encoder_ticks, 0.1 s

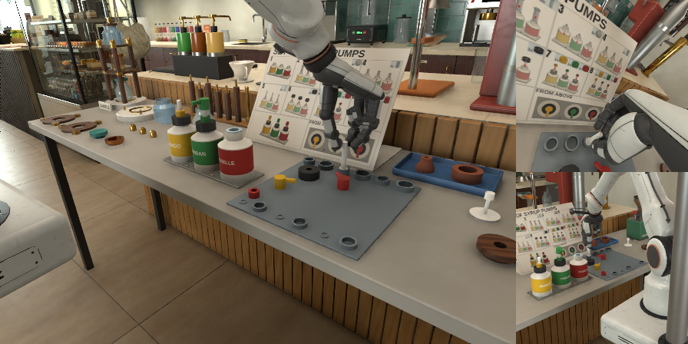R joints 24 34 93 -27 21 25, 712 -302 79, 0 0 -100, 81 -58 0, 19, tips 21 46 177, 34 87 178, 9 87 178, -14 57 94, -30 55 84. Torso joints 478. Base. Camera 19 -576 338, 73 55 -41, 59 -81 -4
2326,2434,3101,1737,2290,2329,19,21,46,177,34,87,178,9,87,178,-14,57,94,-30,55,84,478,0,0,2048

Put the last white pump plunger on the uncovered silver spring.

2326,2451,3107,1715,2265,2366,19,21,46,177,34,87,178,9,87,178,-14,58,93,-30,55,84,478,0,0,2048
